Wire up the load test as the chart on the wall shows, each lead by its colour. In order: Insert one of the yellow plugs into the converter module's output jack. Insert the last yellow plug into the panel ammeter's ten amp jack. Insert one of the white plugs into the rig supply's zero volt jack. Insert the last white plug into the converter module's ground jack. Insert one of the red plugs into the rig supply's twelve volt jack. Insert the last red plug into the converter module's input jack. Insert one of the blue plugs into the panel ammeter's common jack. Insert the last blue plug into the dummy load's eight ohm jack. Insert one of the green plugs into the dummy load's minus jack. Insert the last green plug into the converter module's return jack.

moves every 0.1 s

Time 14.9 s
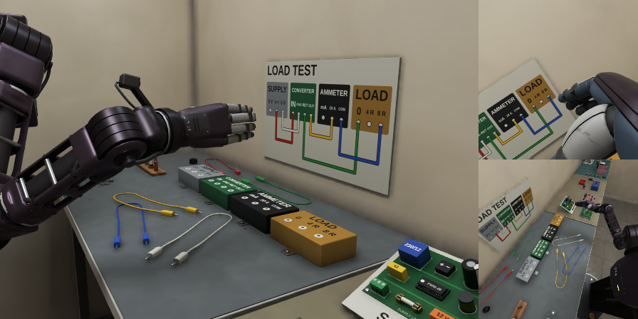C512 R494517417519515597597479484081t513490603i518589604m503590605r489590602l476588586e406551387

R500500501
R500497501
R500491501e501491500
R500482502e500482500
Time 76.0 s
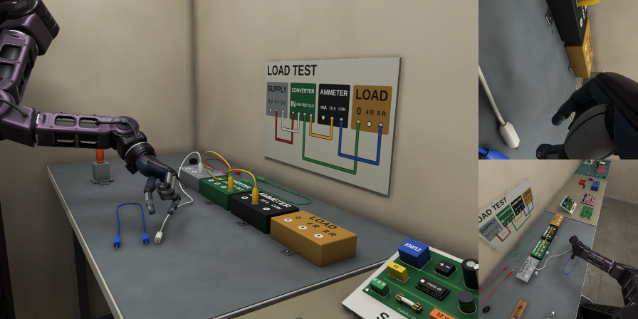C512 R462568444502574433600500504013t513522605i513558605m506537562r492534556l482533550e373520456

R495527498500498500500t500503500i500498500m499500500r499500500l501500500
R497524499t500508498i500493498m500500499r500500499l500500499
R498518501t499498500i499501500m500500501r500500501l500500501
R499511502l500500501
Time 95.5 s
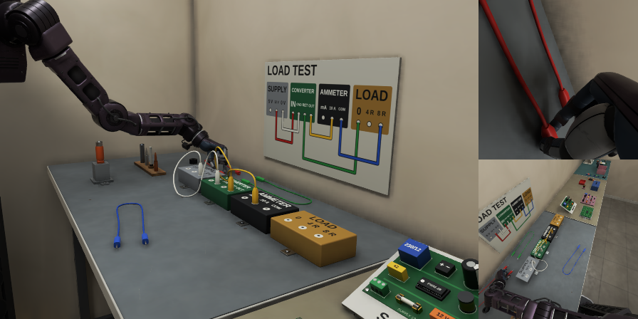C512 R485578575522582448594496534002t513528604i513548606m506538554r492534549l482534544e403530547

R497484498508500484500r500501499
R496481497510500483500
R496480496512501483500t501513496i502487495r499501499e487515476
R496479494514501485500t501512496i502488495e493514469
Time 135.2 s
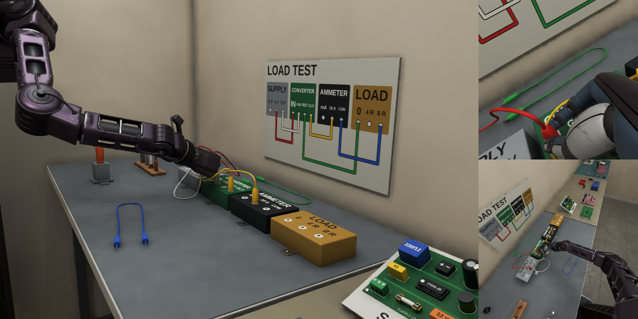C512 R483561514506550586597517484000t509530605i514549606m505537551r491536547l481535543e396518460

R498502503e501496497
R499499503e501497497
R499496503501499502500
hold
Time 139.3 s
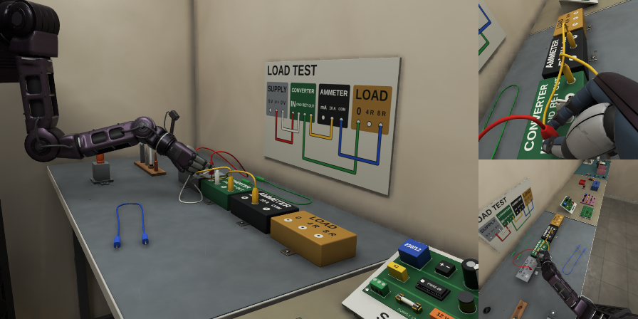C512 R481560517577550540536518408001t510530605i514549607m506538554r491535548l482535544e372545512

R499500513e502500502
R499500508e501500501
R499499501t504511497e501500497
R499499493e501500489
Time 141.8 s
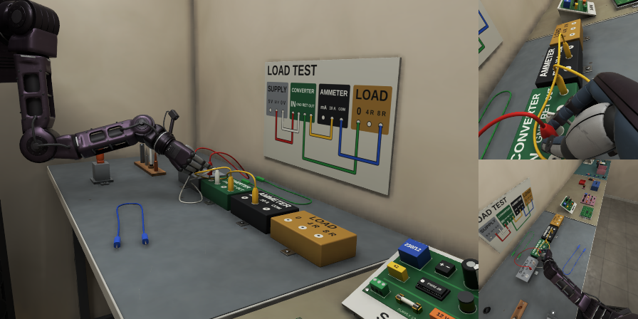C512 R480560512576555536536512407001t511529605i514549607m506538555r491535548l482535544e372544504

R500502505
R499500509
R498500511
R499500513
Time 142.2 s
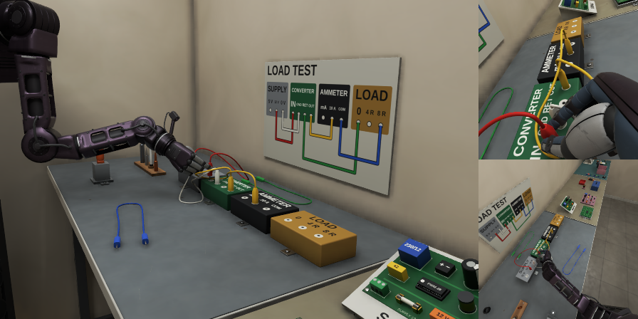C512 R480561515576555536536512407001t511529605i514549607m506538555r491535548l482535544e372545507

R499500514e502501507
R500500515e503500505
R500499514e504500502
R500499509e503500501
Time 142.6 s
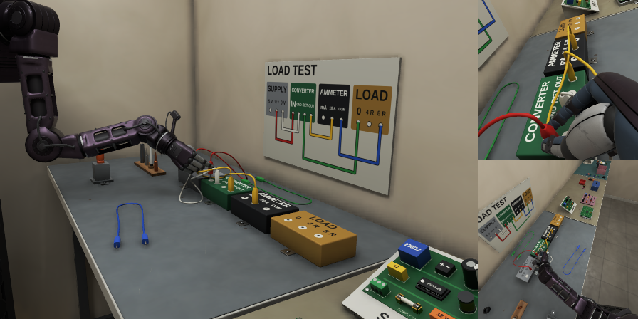C512 R480561521576554536535512407001t511529605i514549607m506538555r491535548l482535544e373545509

R499499503e502500498
R499499494e502499489
R500499487e502498483
R501499484e502498484
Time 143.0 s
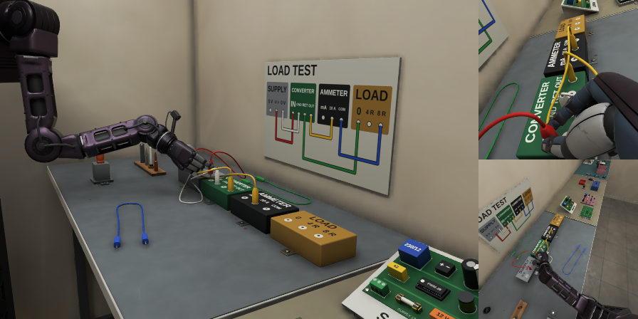C512 R480561519576555536535511407001t511529605i514549607m506538555r491535548l482535544e374544506

R501499487e502499489
R501498493e501500494
Re501500498
hold
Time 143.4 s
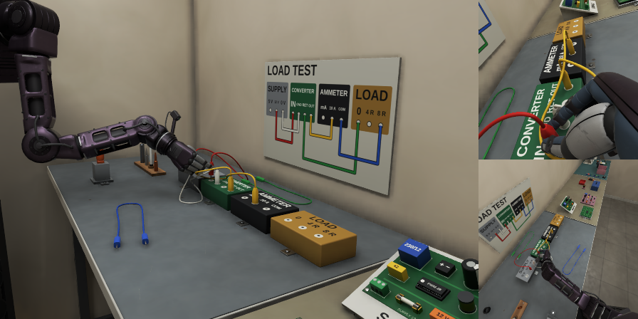C512 R481560515576554536536512407001t511529605i514549607m506538555r491535548l482535544e374544503

hold
R499500500
R499500500500500499500
R499501500502500497500
R498501500504500496500
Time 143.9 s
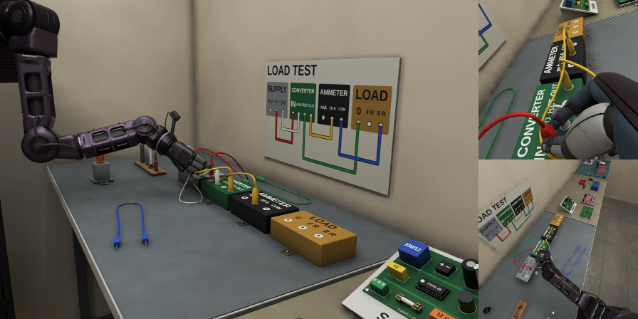C512 R481561515576554536536512407001t511529605i514549607m506538555r491535548l482535544e374544503

R498502500
R499503501
R499504501
R499504501
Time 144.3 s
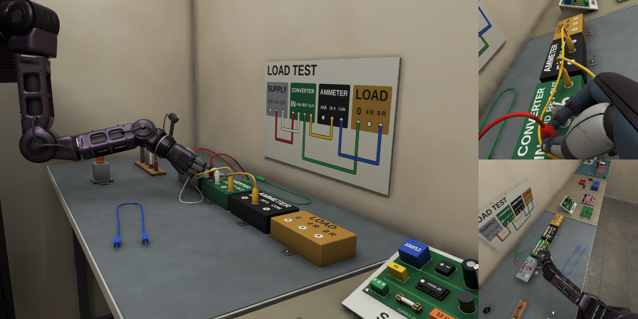C512 R481562515578550538536514408001t511529605i514549607m506538555r491535548l482535544e373544503

hold
hold
Rt502512496i501487495m500500499
Rt502514496i501485495
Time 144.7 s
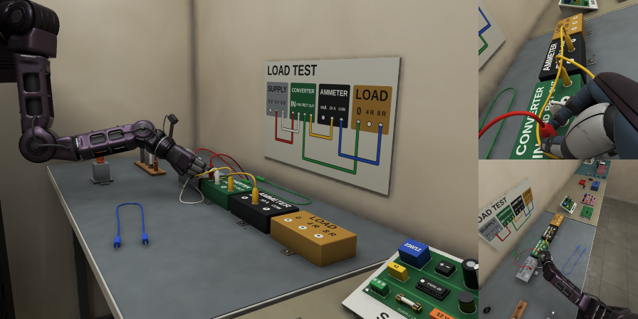C512 R480562515578550538536514408001t511529605i514549607m506538555r491535548l482535544e373544503

Rt502516495i501484494r500501499l500500499
R500501501t503521492i503480491m500500499
R500502501t504524491i505477490
R500503501
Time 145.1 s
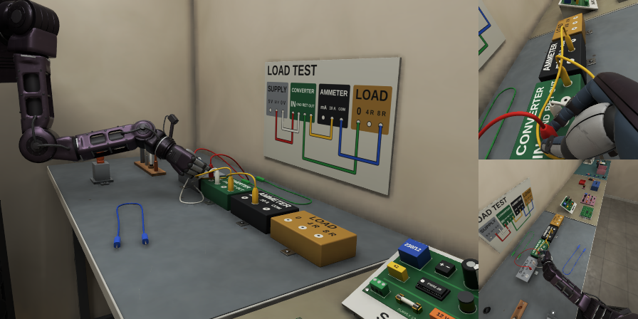C512 R481562515578550538536513408001t511529605i513548606m506538553r491536547l482535543e373544503

R499504501i504478490
R499505501501501500500
R499506501
R500504501500500500500
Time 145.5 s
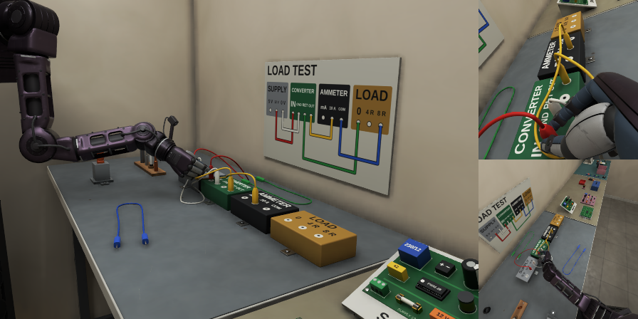C512 R481564515578549538536514408001t512529605i514548606m506538553r491536547l482535543e372544504

R500503501
hold
hold
R499501501t503522491i503480491
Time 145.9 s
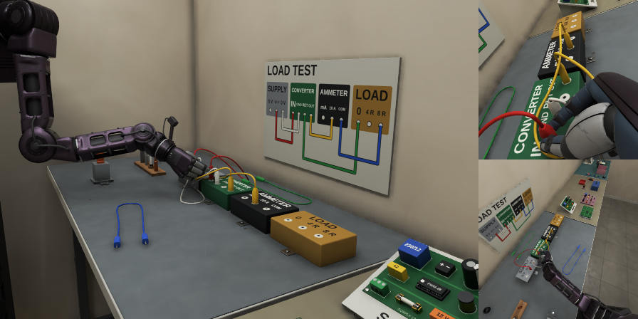C512 R481564515578549538536514408001t512529605i514548606m506538553r491536547l482535543e372544504

R499499501499500501500t502512495i501490495m500499504r500500501l501498502
R500497501498500505500t501501498i499501498m499500506r500499504l501499504
R501495502495500509500t501497499i499505499m499499505r500498505l501498506
R501492502493500512500t501497500l500499505e518498495
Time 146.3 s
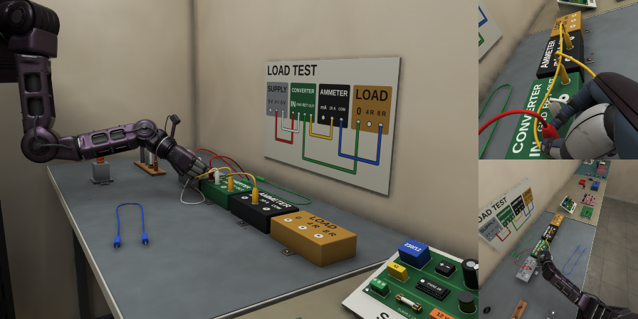C512 R481563515575555536535513407004t511528604i513551605m505537558r492535551l482533546e374544503

R501491502491500515500t502497500i500503500m500500502
R501493501491499517500t501499500m500500502r500500502
R502494502491499517500l500500501
R502493502491499517500i500500501m500500502r500500502e524498516
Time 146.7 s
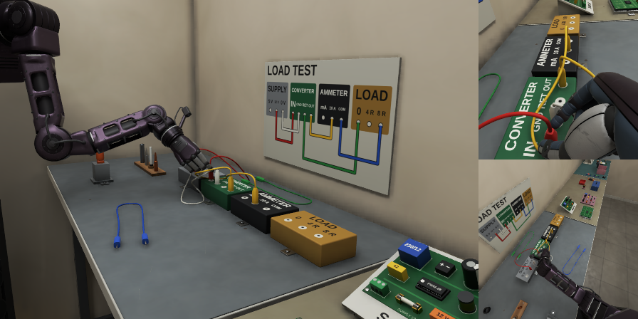C512 R481561515561574529533509406007t513526604i513553605m505537561r492534554l482532550e384543503

R503492502490499516500i500499500e518499550
R503493502490499517500e515496576
R501496503491499518500r500499501e517488579
R501497503491499518500e522481567
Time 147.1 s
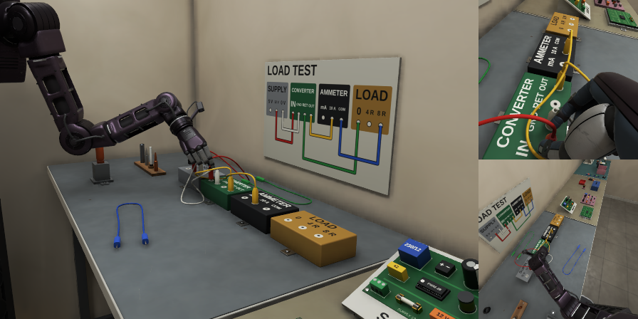C512 R482559515541589519533505406006t513526604i513553605m505537562r492534555l482532550e390541527

R502497501491498517500e524477554
R503496501490498517500e526475543
R503496501491498517500e525475534
R502496502492499515500e522478524
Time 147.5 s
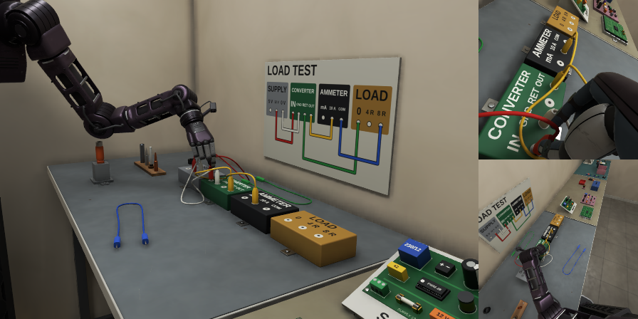C512 R482558515518598508535501406006t513526604i513553605m505537562r492533555l482532550e400532545

R501497501494499512500e517483516
R500497500496499507500
hold
hold
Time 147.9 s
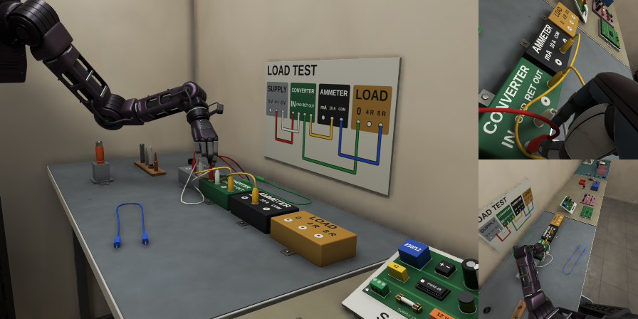C512 R482557516506600502536500407006t513526604i513553605m505537562r492533555l482532550e404527550

hold
R498500500e499498503
R496501500t500504500i500496500e498497506
hold
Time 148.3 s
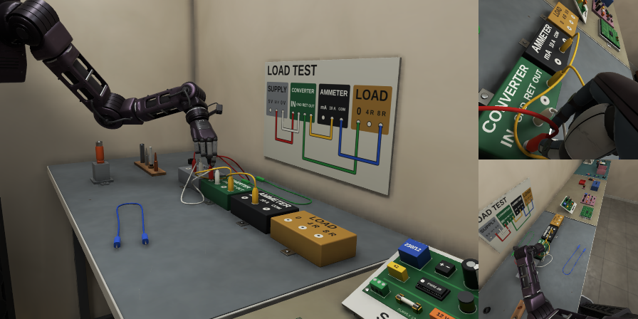C512 R482558515506600502536500407004t513527604i513551605m505537562r492533555l482532550e404527551

Rt499504500i500496500
Rt499504500i500496500
Rt500504500i501496500
Rt500504500i500496500
